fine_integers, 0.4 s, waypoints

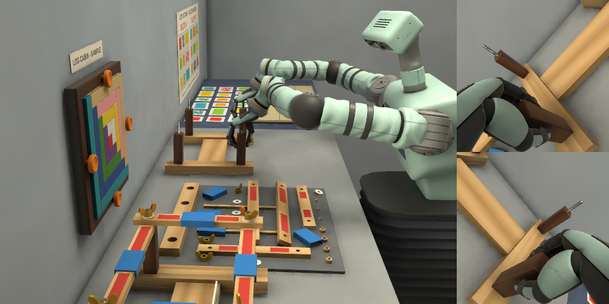R 602 -339 102, 1 -1 -100, 100 7 1, 22, tips 13 21 104, 17 56 105, 3 56 105. L 592 -43 100, -2 2 -100, -100 -3 2, 22, tips 13 -22 104, 19 -56 105, 3 -57 105. Base. Camera 514 1518 625, 7 -94 -33, -100 -7 0
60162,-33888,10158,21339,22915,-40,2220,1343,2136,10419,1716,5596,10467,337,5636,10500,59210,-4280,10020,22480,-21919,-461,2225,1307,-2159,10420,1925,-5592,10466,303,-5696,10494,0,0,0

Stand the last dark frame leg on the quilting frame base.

60361,-33873,8758,21380,22977,-139,721,1523,4917,9316,1717,3938,9910,351,4696,10208,59401,-4359,8715,22513,-21841,-503,792,1579,-4936,9378,1726,-3883,9918,367,-4859,10227,-4,17,-1
